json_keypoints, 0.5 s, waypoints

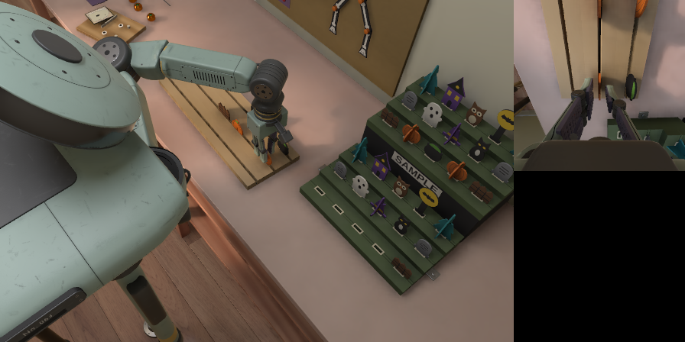R 555 36 868, 0 0 -100, 99 -10 0, 20. Base. Camera 73 -475 1800, 37 42 -83, 75 -66 1
{"arm": {"points": [555.4, 35.7, 987.6, 535.2, 38.0, 867.6, 575.0, 34.0, 867.5]}, "base": [0.0, 0.0, 0.000]}

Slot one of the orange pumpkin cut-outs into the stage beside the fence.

{"arm": {"points": [555.5, 35.0, 968.9, 545.5, 36.4, 849.0, 565.4, 34.4, 848.9]}, "base": [0.1, 0.0, 0.000]}
